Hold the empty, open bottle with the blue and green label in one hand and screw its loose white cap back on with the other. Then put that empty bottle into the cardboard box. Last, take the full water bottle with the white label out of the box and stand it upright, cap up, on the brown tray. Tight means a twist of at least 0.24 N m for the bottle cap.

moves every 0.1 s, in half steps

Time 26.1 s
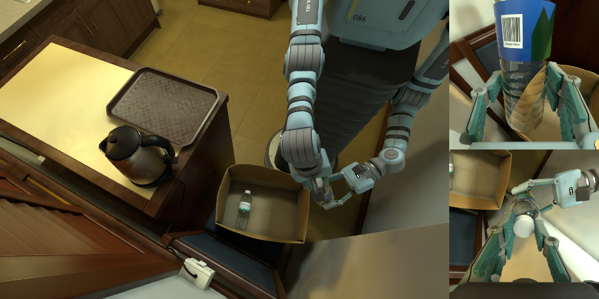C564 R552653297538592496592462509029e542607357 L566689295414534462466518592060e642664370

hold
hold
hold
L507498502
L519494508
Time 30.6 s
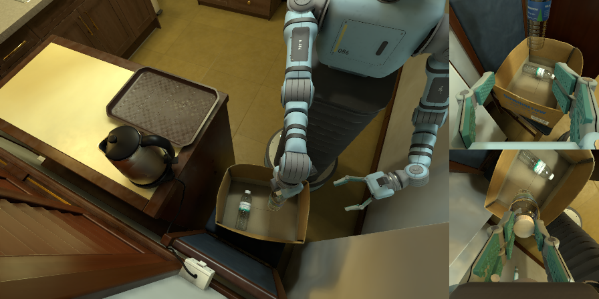C564 R533686299500600500466500594029e543636357 L593715300411541482480500598083e671687365

R500540500e500542500 L500540500e500542500
R500540500e500544500 L500542500e500542500
R500544500e500546500 L500544500e500544500
R501544502e500546500 L500542500e500544500
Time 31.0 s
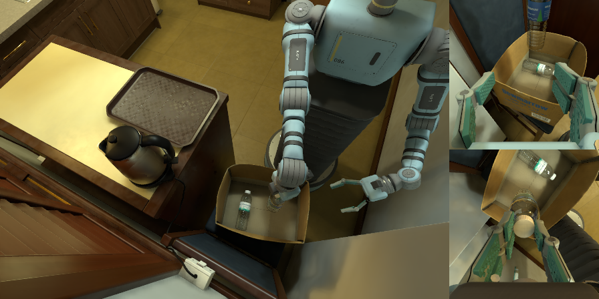C564 R533696299500600500466500594029e543645357 L593725300411541482480500598083e671696365

R500542500e500546500 L500542500e500544500
R500544500e498546501 L500546500e501544502
R500544500e498544501 L501544502e501544502
R500544500e498544501 L501542502e501542502
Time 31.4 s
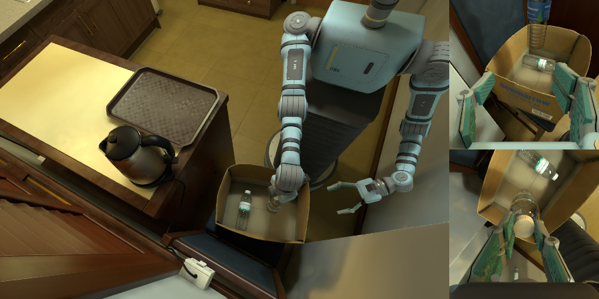C564 R533705299500600500466500594029e543655357 L593734300411541482480500598083e671706365

R500542500e498544501 L500542500e500542500
R500542500e500546500 L500544500e498544501
R500542500e500546500 L500542500e500544500
R500544500e500546500 L500542500e500544500
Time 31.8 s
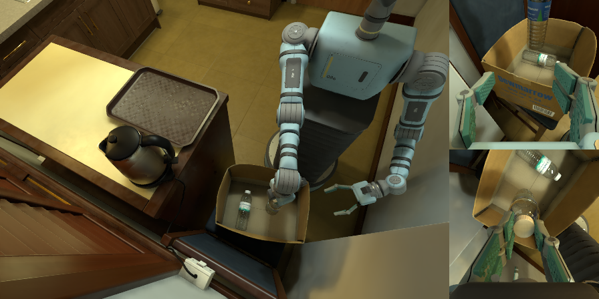C564 R533715299500600500466500594029e543664357 L593743300411541482480500598083e671715365

R500544500e498546501 L500546500e498544501
R500546500e498546501 L500546500e498544501
R500544500e498546501 L500544500e498544501
R498544501e498546501 L500544500e500544500
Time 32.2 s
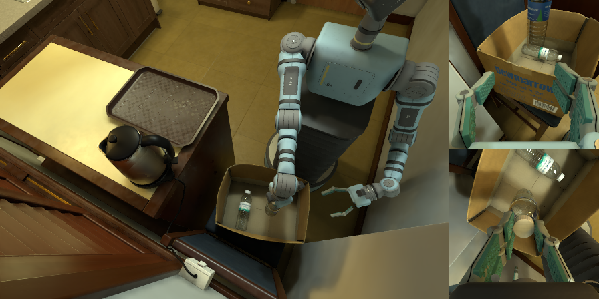C564 R533724299500600500466500594029e543674357 L593753300410541482480500598083e671725365

R500542500e498546501 L501544502e501544502
R501546502e500548500 L501546502e499546502
R500544500e500546500 L500544500e500544500
R500546500e498546501 L500544500e498544501
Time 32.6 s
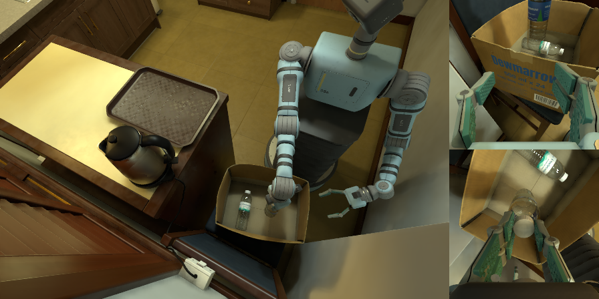C564 R533734299500600500466500594029e543683357 L593763300410541482480500598083e671734365

R500544500e500546500 L500544500e498544501
R500542500e500546500 L500544500e500544500
R500544500e500546500 L500544500e500546500
R500544500e500546500 L500544500e500544500
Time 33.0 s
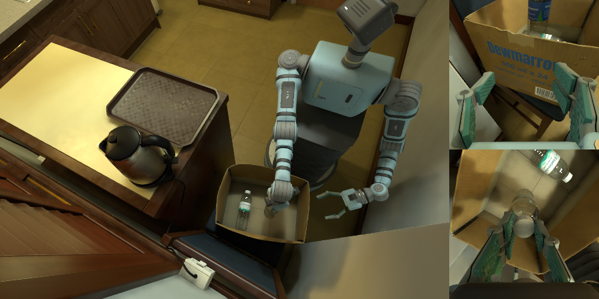C564 R533743299500600500466500594029e543693357 L593772300411541482480500598083e671744365

R500546500e500546500 L500546500e498544501
R500544500e500546500 L500544500e500544500
R500538500e500544500 L500538500e502544499
R500532500e500542500 L501532502e504544499
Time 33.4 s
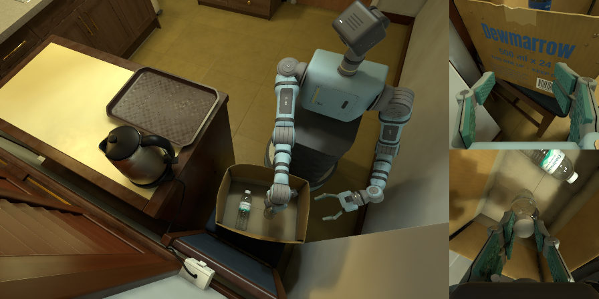C564 R533752299500600500466500594029e543702357 L593781300411541482480500598083e671754364

R500524500e500532500 L501524502e502532499
R501520502e500522500 L500520500e500520500
R500510500e500510500 L500512500e498510501
hold
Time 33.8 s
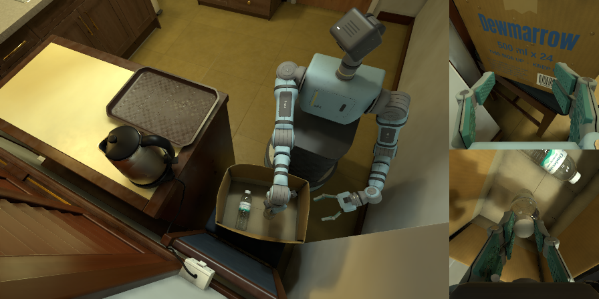C564 R533756299500600500466500594029e543707357 L593785300411541482480500598083e672759364

R500502500
hold
hold
hold
R500508500
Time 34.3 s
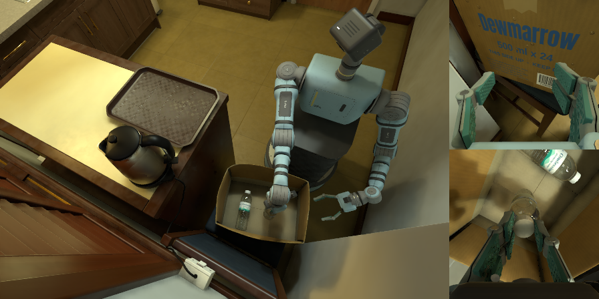C564 R533756299500600500466500594029e543707357 L593785300411541482480500598083e672759364

R500514500
R500518500
R500520500
R500518500
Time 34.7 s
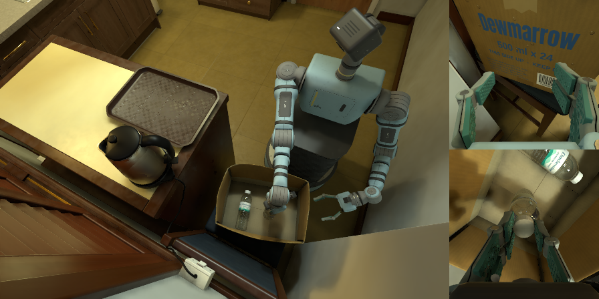C564 R533759299500600500466500594029e543708357 L593785300411541482480500598083e672759364

R500512500499500498527
hold
hold
hold
